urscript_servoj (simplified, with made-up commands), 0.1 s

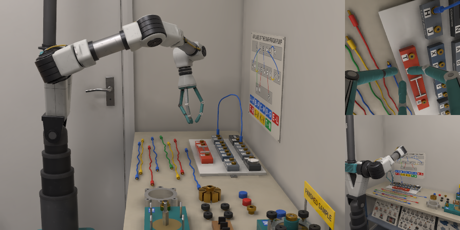R joints 116 6 -121 75 -73 78 -70, 595 22 130, 13 -21 -97, 64 -73 24, 22, tips 0 -17 200, 15 9 199, -15 9 199. Torso joints 310. Base. Camera 351 -1933 583, 8 97 -21, 100 -8 0
servoj([2.0293, 0.1125, -2.1128, 1.3112, -1.2707, 1.3544, -1.2230])
rq_move(223)
set_thumb([0.000, -0.017, 0.200])
set_index([0.015, 0.009, 0.199])
set_middle([-0.015, 0.009, 0.199])
set_torso([0.310])
set_base([0.000, 0.000, 0.0000])

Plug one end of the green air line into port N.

servoj([2.0630, 0.1252, -2.1800, 1.3918, -1.2698, 1.3901, -0.8524])
set_index([0.015, 0.009, 0.200])
set_middle([-0.015, 0.008, 0.199])
set_base([0.000, 0.000, 0.0001])
